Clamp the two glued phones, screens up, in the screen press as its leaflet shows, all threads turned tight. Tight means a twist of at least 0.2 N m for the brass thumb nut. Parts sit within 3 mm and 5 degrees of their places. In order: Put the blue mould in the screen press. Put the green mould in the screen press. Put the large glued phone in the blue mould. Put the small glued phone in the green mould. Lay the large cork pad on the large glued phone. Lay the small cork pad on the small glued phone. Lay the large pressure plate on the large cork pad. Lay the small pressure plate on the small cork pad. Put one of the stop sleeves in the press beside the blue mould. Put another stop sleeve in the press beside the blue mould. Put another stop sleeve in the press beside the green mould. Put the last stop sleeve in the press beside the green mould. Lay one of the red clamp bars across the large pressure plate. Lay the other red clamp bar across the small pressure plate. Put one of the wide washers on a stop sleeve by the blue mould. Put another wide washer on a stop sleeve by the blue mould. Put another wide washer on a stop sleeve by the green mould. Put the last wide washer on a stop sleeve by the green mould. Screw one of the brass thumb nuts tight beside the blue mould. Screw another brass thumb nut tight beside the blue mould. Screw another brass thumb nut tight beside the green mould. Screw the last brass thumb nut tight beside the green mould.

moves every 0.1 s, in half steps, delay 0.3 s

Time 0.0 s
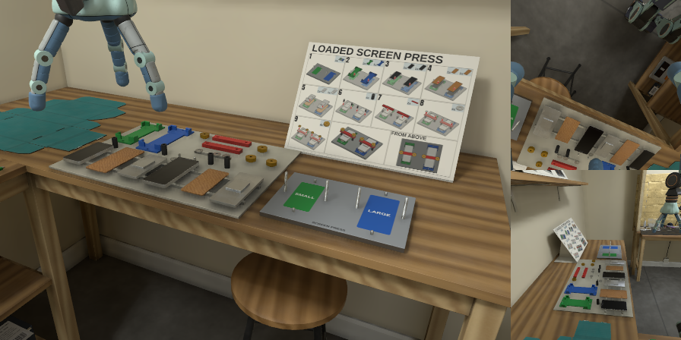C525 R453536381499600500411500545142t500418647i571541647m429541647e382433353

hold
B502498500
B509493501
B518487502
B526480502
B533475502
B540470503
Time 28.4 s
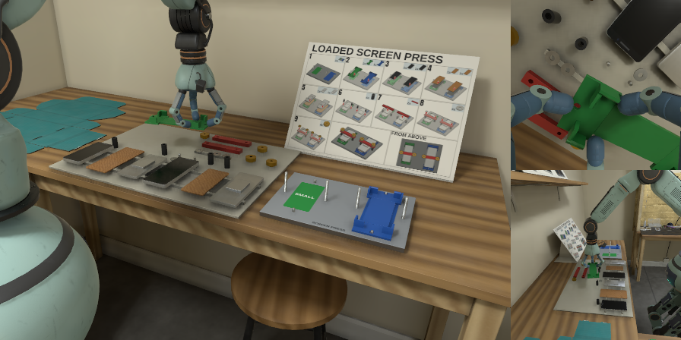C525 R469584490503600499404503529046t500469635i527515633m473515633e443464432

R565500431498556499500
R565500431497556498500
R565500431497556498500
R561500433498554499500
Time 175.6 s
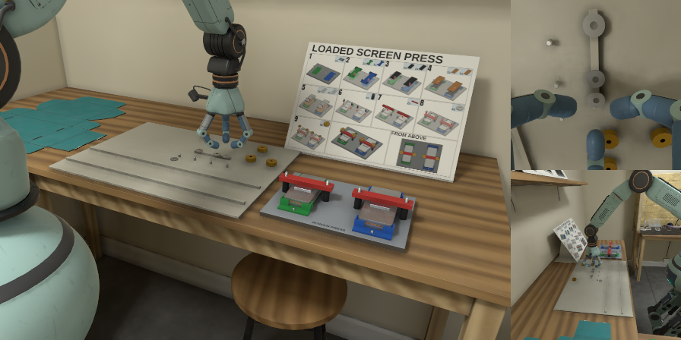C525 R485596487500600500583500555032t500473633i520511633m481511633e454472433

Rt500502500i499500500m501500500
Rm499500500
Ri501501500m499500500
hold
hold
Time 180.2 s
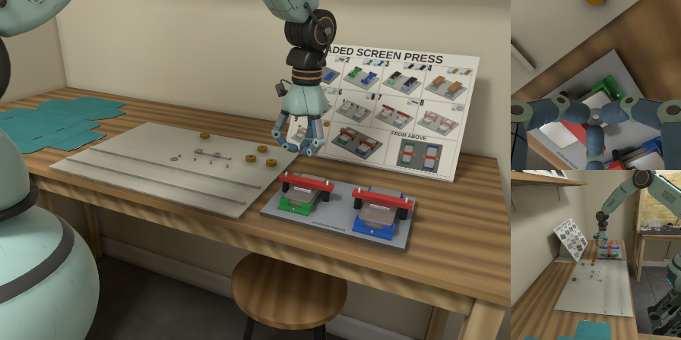C525 R529585453500600499600500498014t500485632i512506632m485507633e475468413

R582500438498530499500
R583500436498530499500
R583502436501530498500
R577502442501530498500
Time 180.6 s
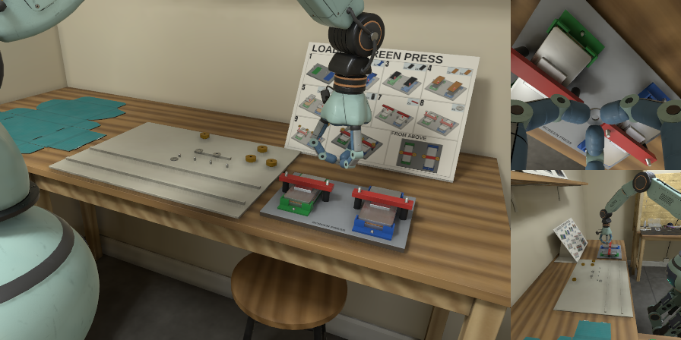C525 R547585439499600499597500475014t500485632i512506632m485507633e484474407

R567502449498528499500
R552508461498524499500
R534514475500516500500
R519510487500510500500
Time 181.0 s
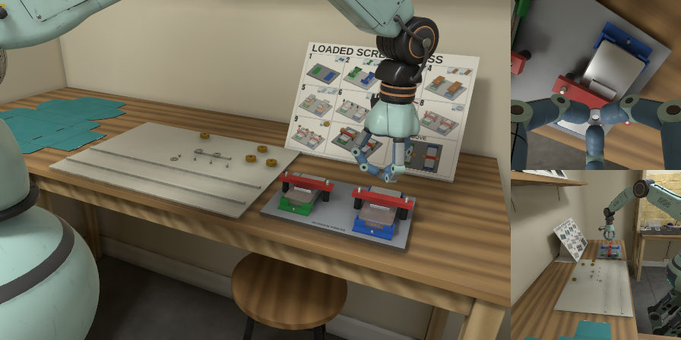C525 R565586425499600499589500454014t500485632i512506632m485507633e493482399

hold
R500500500499500497500i499498499
hold
hold
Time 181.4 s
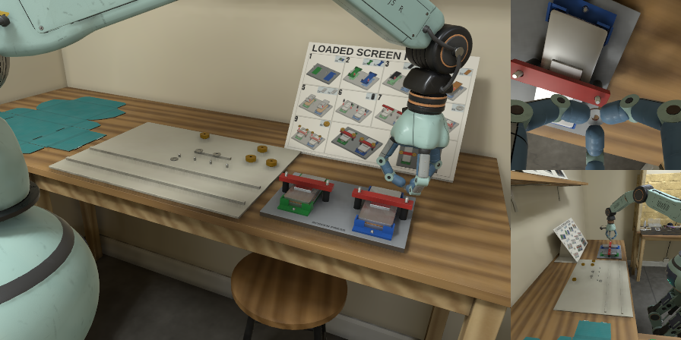C525 R573588419499600498582500442014t500485632i512506632m485507633e498489396

R501504503
R501508506499500502500
R501516506
R501524503
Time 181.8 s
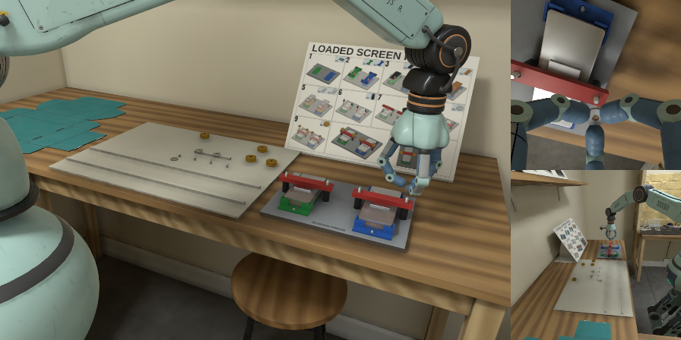C525 R573588419500600498582499442014t500485632i512506632m486507633e498489396

R500528500
R500526500
R500516500
R500506500
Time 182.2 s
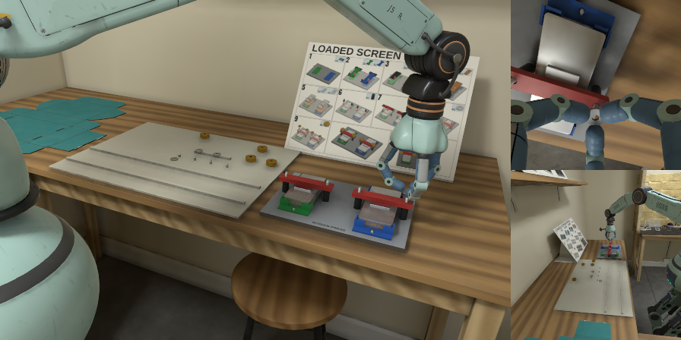C525 R573591420499600498582499442014t500485632i512506632m486507633e499492397

hold
hold
Rm501499499
Rt500501500i499500500m501500500
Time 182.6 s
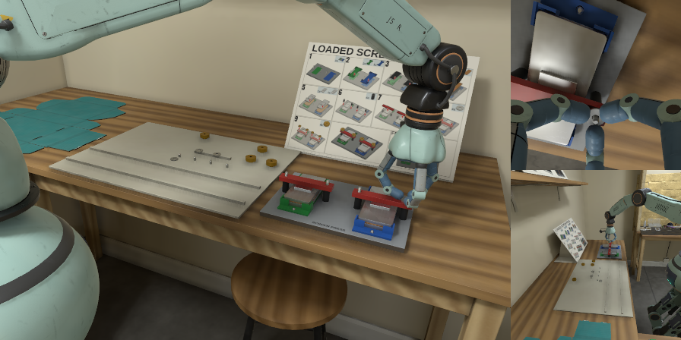C525 R573595420499600498582499442014t500485632i512506632m486507633e500494397

Rt500499500i501501500m499501500
Rt500496500i503502500m497502500
Rt500494500i505503500m495503500
Ri506504500m496502500
Rt500497500
hold
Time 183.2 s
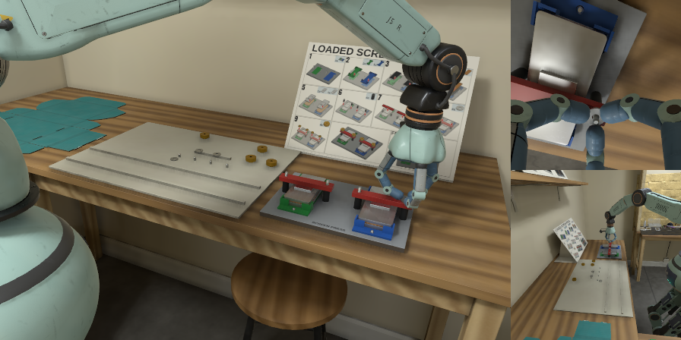C525 R573595419499600498582499442016t500484632i513506632m485508633e500494397

R500496500t500499500m500501500
R499472502
R494448505500498500500
R476450517
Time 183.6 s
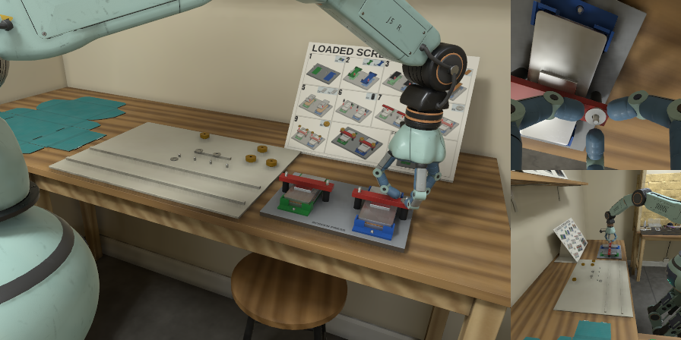C525 R573595420499600498582499442026t500479632i519510632m481510633e500494397

R454464534500496500500
R432484548
R417494559502496501500
R413500562502496501500
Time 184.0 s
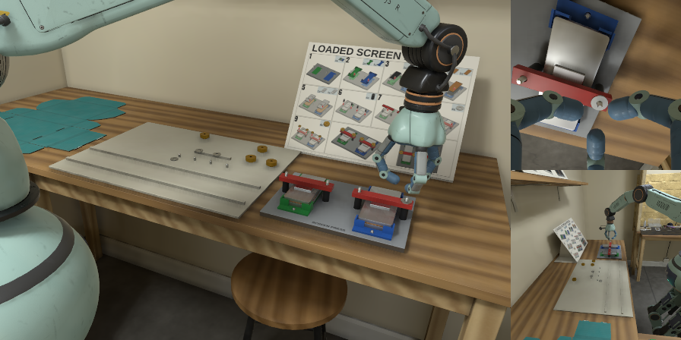C525 R571586421499600498582499443027t500479632i519510632m481511633e497487397

R411500565
R411500565500496500500
R410500566
R411500565502496501500
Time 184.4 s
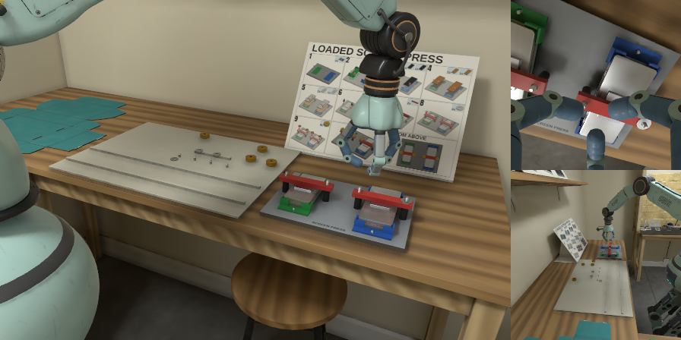C525 R555584433500600499584499445027t500479632i519510632m481511633e488476404

R412500563
R411500565502496501500
R410500566
R408500565499496502500
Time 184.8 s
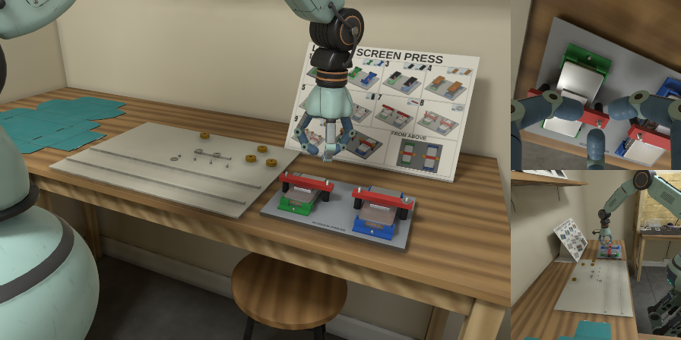C525 R535584448500600499585499448027t500479632i519510632m481511633e477469411

R409504564
R412510563502496501500
R412516563
R415522563502496501500
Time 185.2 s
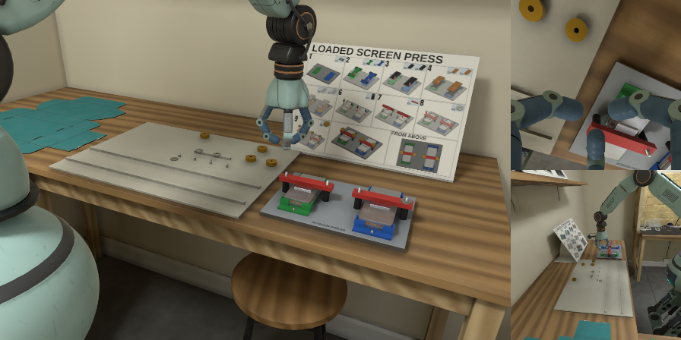C525 R516584462500600499587499450027t500479632i519510632m481511633e467466418

R415530563502496501500
R418534558502496501500
R426534553
R441528542502496501500
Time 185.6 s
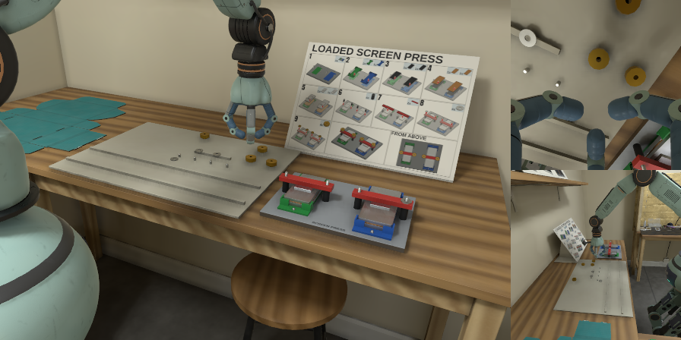C525 R497588476500600499588499452027t500479632i519510632m481511633e459466425

R458522529
R477512516
hold
hold
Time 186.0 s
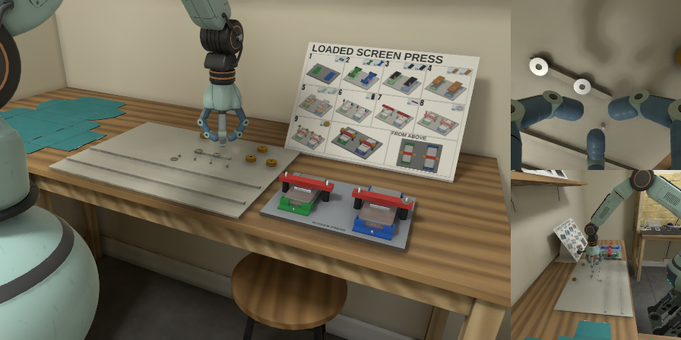C525 R482595487500600499589500455027t500479632i519510632m481511633e453471433

hold
hold
R502516501
R502532501
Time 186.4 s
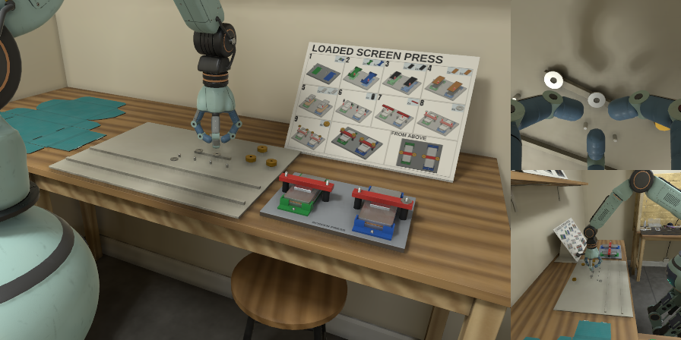C525 R479596489500600500589500455027t500479632i519510632m481511633e452472435

R502536501
R500530500
R498516499
hold
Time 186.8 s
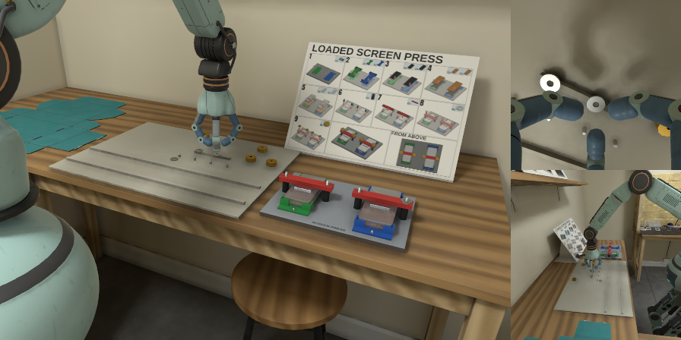C525 R479599490499600500589500455027t500479632i519510632m481511633e452474436

hold
Rt500505500i496498500m504497500
hold
Rm504497500
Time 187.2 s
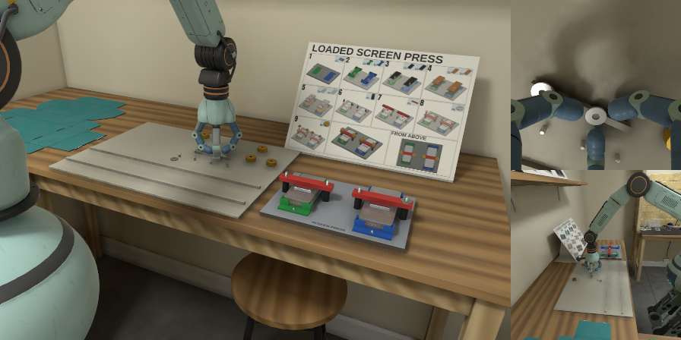C525 R479603489499600500589500455027t500479632i519510632m481511633e453477437

Rt500504500i496498500m505498500
Ri496498500m505498500
Rt500503500i496498500m505498499
Rt500501500i498499500m502499499
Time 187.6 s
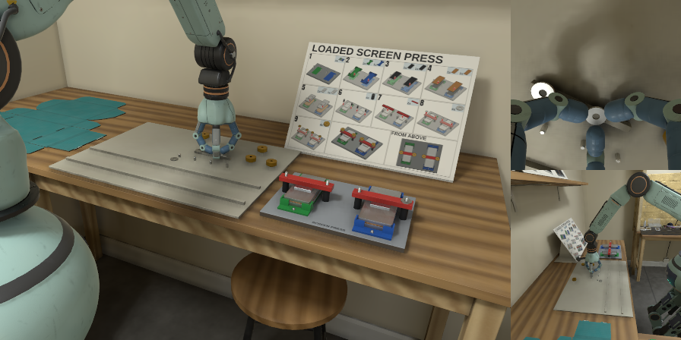C525 R479603489500600500589500455018t500484632i515508632m485508633e453477437

Rt500501499i497499498m503498498
Rt500503497i495497496m505497496
R500496500
R502488501t500503498
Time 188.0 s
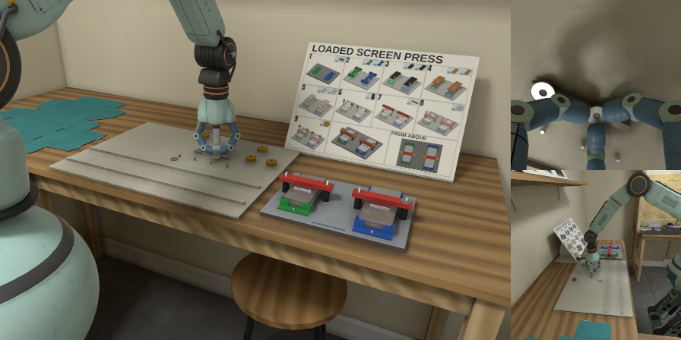C525 R479603489500600500589500455014t500485633i514507633m488507633e453477437

R502480501i495498497
R500476500
R500470500
R500468500
